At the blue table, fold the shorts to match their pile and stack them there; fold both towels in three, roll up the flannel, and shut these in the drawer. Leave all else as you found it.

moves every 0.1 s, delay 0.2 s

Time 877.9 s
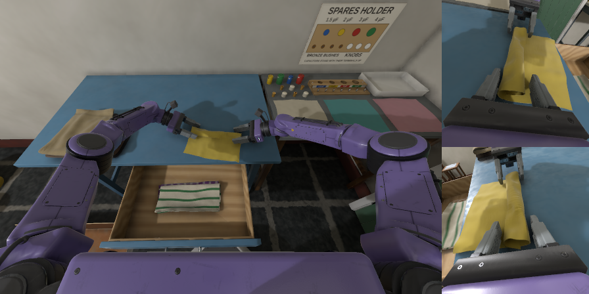C555 R518645369412545512514500599059e602578299 L476645375588545487485500401059e419586306 E500555

hold
R500500501
hold
hold
hold
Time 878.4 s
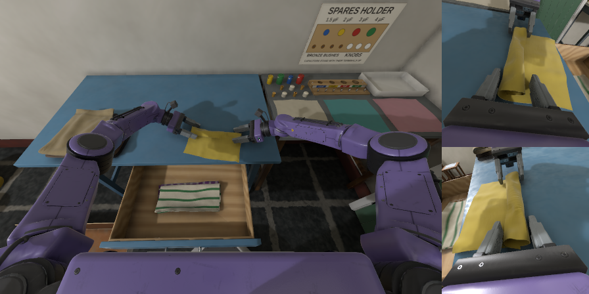C555 R518645369412545513514499599053e602578299 L476645375588545487485500401059e419587306 E500555

hold
hold
R500500500500500500495 L500500501500500500494
hold
R500500501500500500495 L500500502500500500496
R500500502
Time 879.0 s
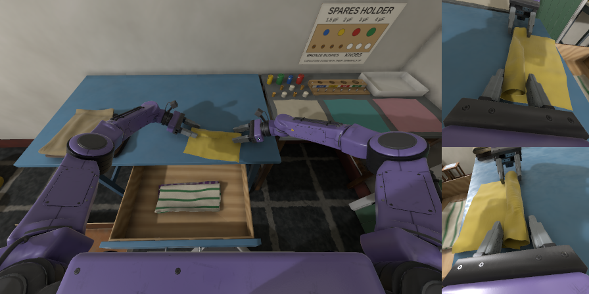C555 R517645369412545513514500599048e601578299 L476645375588545487485500401046e419587306 E500555

R500500502500500500493 L500499502500500500495
R500500502
R500499502500500500497 L500499502500500500496
R500499502 L500500502
R500499502500500500494 L500500502500500500495
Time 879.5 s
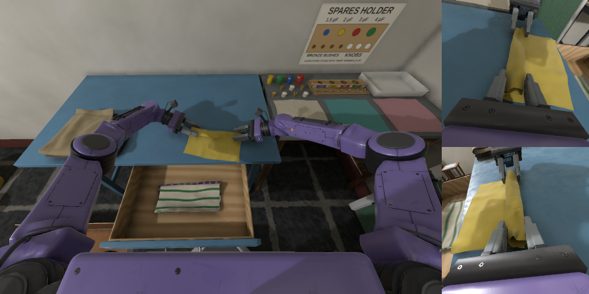C555 R518645370412545513514500599036e601578299 L476645376588545487485500401037e421587307 E500555

R500500502 L500500502
R500500502500500500497 L500500502500500500495
R500500502 L500500502
R500500502500500500494 L500501502500500500496
R500500502 L500501502
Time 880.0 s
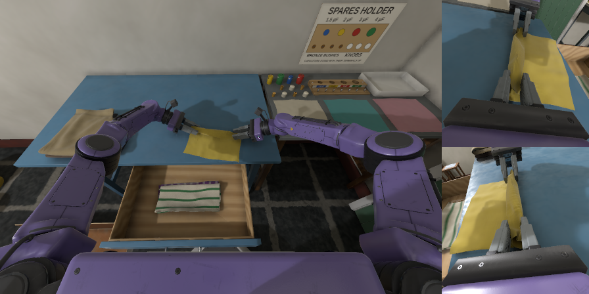C555 R517645371412545513514500599024e600578300 L476645377588545487485500401023e423588307 E500555

R500500502 L500500502
hold
hold
hold
R500500500500500500497 L500500501500500500495
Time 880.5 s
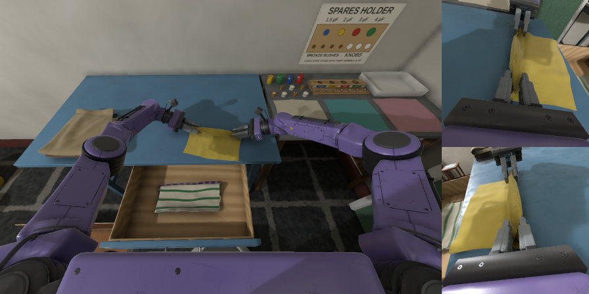C555 R517645372412545513514500599018e600578300 L476645378588545487485500401019e426590307 E500555

R500500501500501500491 L500500501500500500490
R500500501500501500495 L500501501500500500495
R500500501500500499497 L500501501500500501497
R500500501500500499500
L499500501501499500494
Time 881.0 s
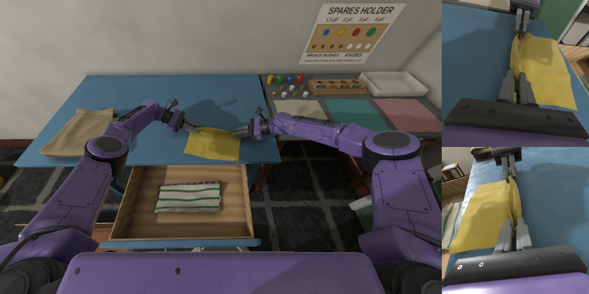C555 R517645372412545513515500599011e600578300 L476645378588545487485500401013e427591307 E500555

R500501501 L499500501501499500494
R500501501499500500495
hold
R500501501
hold
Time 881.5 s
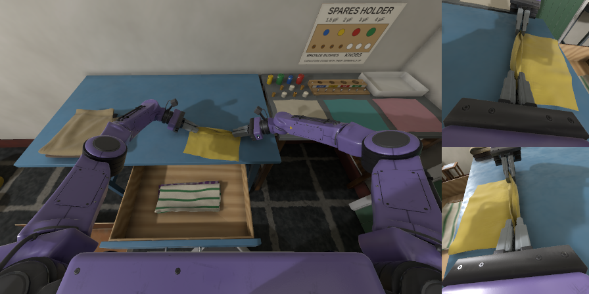C555 R517645372412546513515500599009e599578301 L476645379588545488486500401008e426590307 E500555

hold
hold
hold
L500500501
hold
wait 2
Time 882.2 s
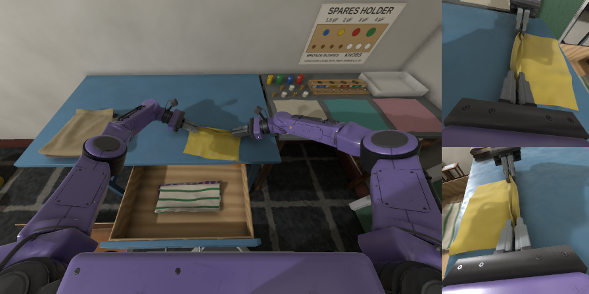C555 R517645373412546513515501599008e599578301 L476645379588546488486501401008e426590307 E500555

R501493499504500499500 L500493498503500500500
R501484497508500499500 L500484496507500499500
R501477495512500498500 L499476494510500498500
R501475493513499498500 L500474492512500498500e458473489
R501475493515499499500 L500475492514499498500e460475485
R501476494517498499500 L500476492516499498500e462480484
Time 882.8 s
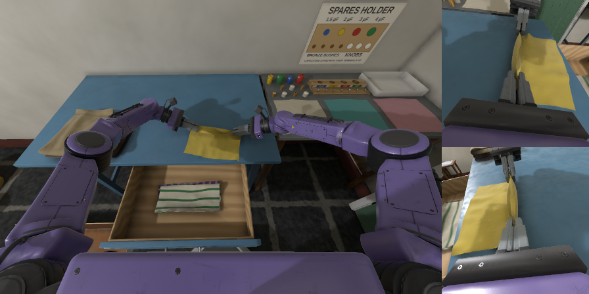C555 R518641372412546516515493599005e602575299 L476641378589545490486507401008e417584306 E500555

R500476494518498499500 L500476492518499497500e465480482
R500476494519498498500 L500476491519499497500e467483480
R500476494518498499500 L500475491519499497500e471486481
R500476494519498499500 L500476491519498497500e472490480
R500477494518498499500 L500476491518499497500e474493479
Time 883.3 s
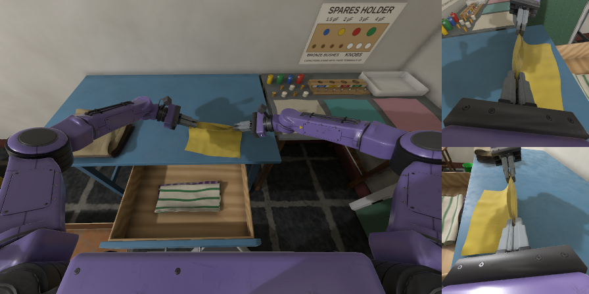C555 R518631369413543525512469594005e609571294 L476631374590543502488530405008e402574300 E500555

R500477494519498498500 L500476491518499497500
R501476494519498498500 L499476491518499498500
R501476494519498499500 L499476492518498498500
R500479494518498499500 L499479492519499498500
R500481495518498499500 L500480494519499498500
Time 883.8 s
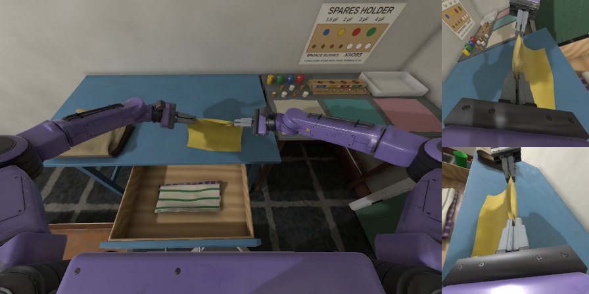C555 R518621367413537534508444583005e616570288 L476621371592537515492555417008e391571291 E500555

R500483497518498499500 L500483495518500498500
R500484497518498500500 L500484496518500498500
R500484497519498500500 L500484495518500498500
R501484496519498500500 L500484495518500498500
R501483496519498499500 L500483495518500499500
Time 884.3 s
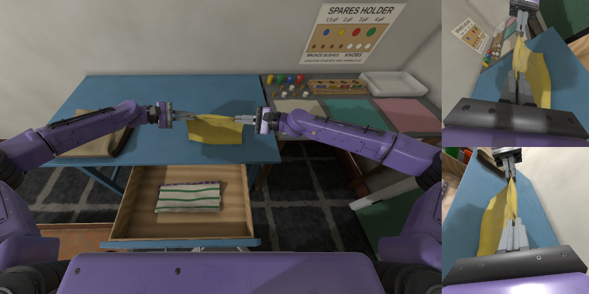C555 R518613365413528540505424565005e620573283 L476613368592529526494576435008e384572285 E500555

R500483496518498499500 L500484494518500499500
R500483497518498499500 L500483494518499499500
R500484496518498500500 L499484494518499498500
R500483496518499500500 L500483495518500498500
R500483495518499500500 L500483495518500498500
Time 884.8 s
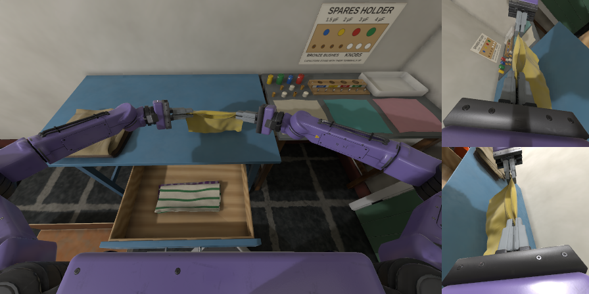C555 R518606363412518544502409542005e623579279 L476606366593519533496590458008e380574279 E500555

R500483496519498499500 L500483494518500498500
R500484496519498499500e501519492 L500484494519500499500
R500483496519498499500 L499483494519500499500
R500484495518498500500 L500483494519500499500
R500486496518498500500 L500486495518500498500
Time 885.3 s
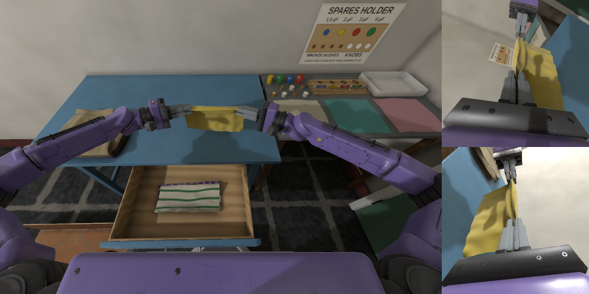C555 R518599362411507545500401516005e624585276 L475599363593508537499599483008e378578275 E500555

R500489497519499500500 L500489496518499499500
R500490498519499500500 L500491496519499499500
R500491498519499500500 L500491497519499500500
R500491498519499500500 L500491496519500500500
R500492497519499500500 L500491496519500500500e501513497
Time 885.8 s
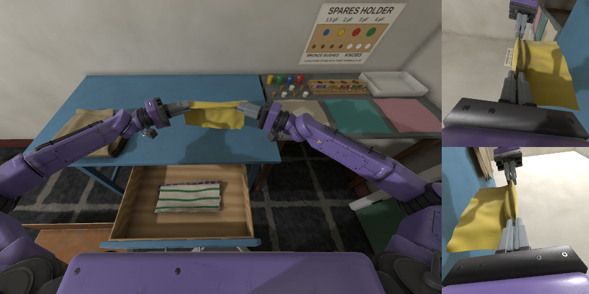C555 R518593360410496543499401488005e623593273 L475593361592496538500599511008e377582273 E500555

R500492498519499500500 L500491496519500500500
R500491498519498500500 L500492497519500499500
R500491498519499500500 L500491497519500500500
R500491497519499500500 L500492496519500500500
R500492497519499500500e494509502 L500491495519500500500
